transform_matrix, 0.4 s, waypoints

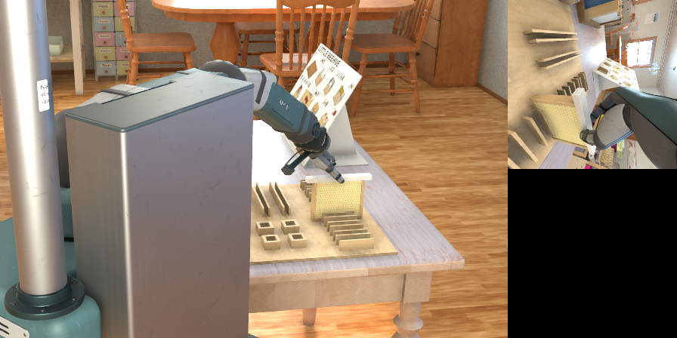R 124 -828 122, -45 -48 -76, 73 -69 0, 6, tips 15 32 124, 16 62 125, 7 44 69. Base. Camera -699 660 804, 54 -76 -37, -81 -59 2
matrix: 0.519 0.727 -0.449 0.124 0.549 -0.686 -0.477 -0.828 -0.655 0.001 -0.756 0.122; gripper: 0.006; thumb: 0.015 0.032 0.124; index: 0.016 0.062 0.125; middle: 0.007 0.044 0.069
base: 0.000 0.000 0.000

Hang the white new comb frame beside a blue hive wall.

matrix: 0.519 0.727 -0.449 0.124 0.548 -0.687 -0.477 -0.828 -0.656 0.001 -0.755 0.186; gripper: 0.000; thumb: 0.016 0.042 0.121; index: 0.017 0.051 0.122; middle: 0.007 0.044 0.065
